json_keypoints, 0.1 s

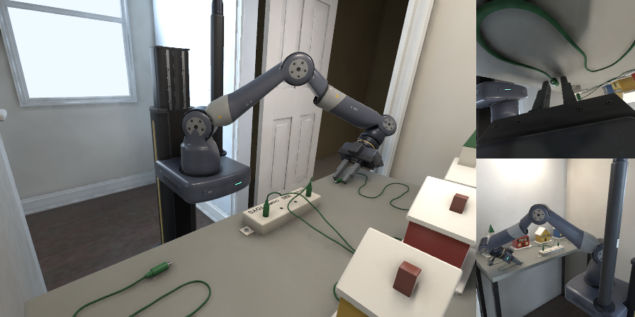R 469 260 15, -9 -76 -65, 99 -12 0, 23. Base. Camera 797 -435 309, -73 61 -33, 63 77 3
{"arm": {"points": [479.3, 350.7, 93.3, 447.6, 262.4, 15.3, 490.5, 257.4, 15.5]}, "base": [0.0, 0.0, 0.000]}

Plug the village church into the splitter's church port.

{"arm": {"points": [479.2, 349.7, 93.3, 458.8, 260.8, 14.8, 478.8, 258.4, 14.8]}, "base": [-0.1, 0.1, 0.000]}
